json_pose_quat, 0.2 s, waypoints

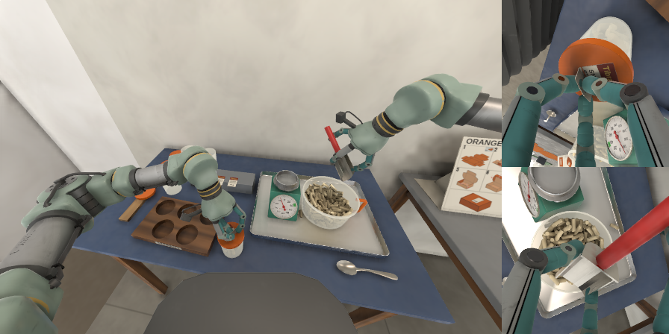R 534 -273 1046, 36 30 -89, 55 -83 -6, 88, tips 0 -11 147, 67 41 145, -54 42 145. L 369 58 889, -23 -30 -93, 59 71 -38, 8, tips 0 5 145, 8 -8 145, -17 -10 145. Base. Head 0 40. Camera 110 -1 1369, 76 0 -65, 0 -100 0
{"right": {"position": [0.534, -0.273, 1.046], "rotation": [0.096, -0.932, -0.273, -0.220], "gripper": 0.088, "thumb": [0.000, -0.011, 0.147], "index": [0.067, 0.041, 0.145], "middle": [-0.054, 0.042, 0.145]}, "left": {"position": [0.369, 0.058, 0.889], "rotation": [0.061, -0.334, -0.923, 0.184], "gripper": 0.008, "thumb": [0.000, 0.005, 0.145], "index": [0.008, -0.008, 0.145], "middle": [-0.017, -0.010, 0.145]}, "base": [0.000, 0.000, 0.000], "head": [0.000, 0.699]}

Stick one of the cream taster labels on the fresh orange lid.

{"right": {"position": [0.534, -0.273, 1.047], "rotation": [0.094, -0.933, -0.269, -0.219], "gripper": 0.074, "thumb": [0.000, 0.012, 0.133], "index": [0.066, 0.031, 0.146], "middle": [-0.048, 0.021, 0.147]}, "left": {"position": [0.367, 0.057, 0.885], "rotation": [0.063, -0.334, -0.923, 0.181], "gripper": 0.056, "thumb": [0.000, 0.037, 0.153], "index": [0.029, -0.002, 0.144], "middle": [-0.040, -0.024, 0.147]}, "head": [0.001, 0.699]}
